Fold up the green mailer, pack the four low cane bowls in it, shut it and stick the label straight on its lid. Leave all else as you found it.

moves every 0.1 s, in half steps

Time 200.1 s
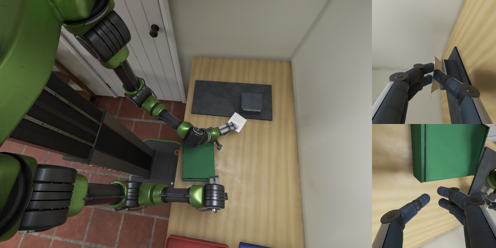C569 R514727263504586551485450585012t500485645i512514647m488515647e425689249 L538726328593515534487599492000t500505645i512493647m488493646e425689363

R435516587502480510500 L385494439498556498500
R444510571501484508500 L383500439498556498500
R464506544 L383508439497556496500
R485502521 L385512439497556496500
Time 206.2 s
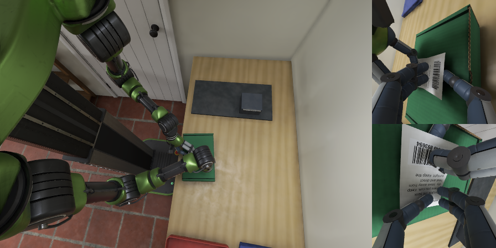C569 R503744299496585552480448583007t500490643i512514647m488515647e422689253 L484741298562560449431572501021t500521645i512483647m488483647e403681387

Rt500471506 L458498501
Rt500470507 L452498502t500502500
Rt500469507 L452496502t500502500
Rt500468506 L462496502t500502500
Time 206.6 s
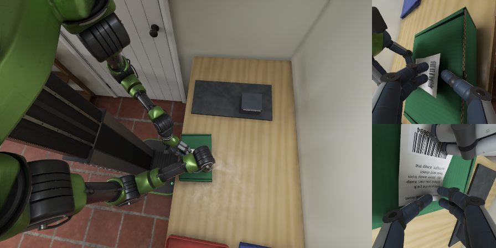C569 R503744299496585552480448583009t500488644i512514647m488515647e422689253 L477741298561560449430572501022t500522645i512483647m488483647e403679392

Rt500467506 Lt500499500
Rt500467506 Lt500497500
Rt500467505 Lt500497500
hold
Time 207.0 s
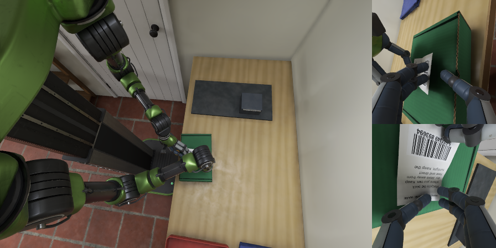C569 R503744299496585552480448583010t500487645i512514647m488515647e422689253 L475741298561560449430572501019t500519645i512483647m488483647e404678394

Rt500467505 Lt500499500
Rt500466505
hold
L506502497
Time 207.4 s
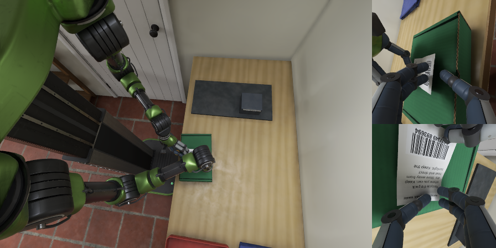C569 R503743299496585552480448583011t500486645i512514647m488515647e422689253 L475741298561560449430572501019t500519645i512483647m488483647e404678394

Rt500466505
hold
hold
hold
R499518496t500465505 L504484524509486503500
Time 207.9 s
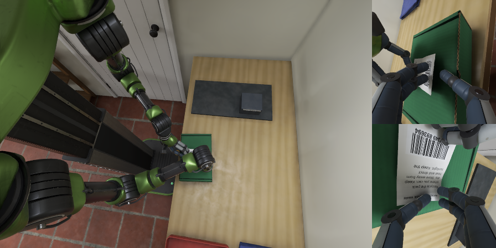C569 R503743299496585552480448583011t500486645i512514647m488515647e422689253 L476741298561560449430572501019t500519645i512483647m488483647e404678394

R499514496 L504470550515470506500
R499510496 L504466576522458509500
R499508496 L506474588524454510500
R499508494t500467504 L506482592524454510500
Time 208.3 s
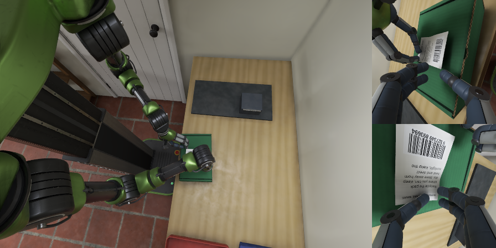C569 R503743300496585552480448583014t500483646i512514647m488515647e422689253 L477736311567568471428569493019t500519645i512483647m488483647e402676397

L508490590524454510500
Rt500470503 L510504575526454510500
Rt500472503 L509520557524456510500
Rt500474503 L509530533517468505500
